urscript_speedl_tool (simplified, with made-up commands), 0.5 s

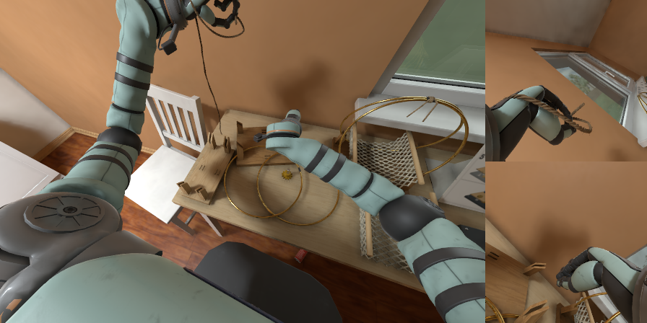R 149 424 425, 27 89 37, 35 -45 82, 0, tips 12 36 104, 19 43 105, 3 41 105. L -19 129 482, 82 53 21, -53 84 -6, 0, tips 15 -33 91, 16 -43 92, 5 -38 53. Base. Head 24 49. Camera 1353, -4 83 56, 100 5 0

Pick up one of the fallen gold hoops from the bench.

right: speedl(in_tool([0.034, -0.066, 0.054, -0.19, 0.01, 0.15]), a=5)
right: rq_move(184)
right: set_thumb([-0.002, -0.037, 0.002])
right: set_index([0.001, 0.034, 0.002])
right: set_middle([-0.002, 0.034, 0.002])
left: speedl(in_tool([0.000, 0.000, 0.000, 0.00, 0.00, 0.00]), a=5)
left: rq_move(255)
left: set_thumb([0.000, 0.000, 0.000])
left: set_index([0.000, 0.000, 0.000])
left: set_middle([0.000, 0.000, 0.000])
set_base([0.000, 0.000, 0.000])
set_head([0.00, 0.00])
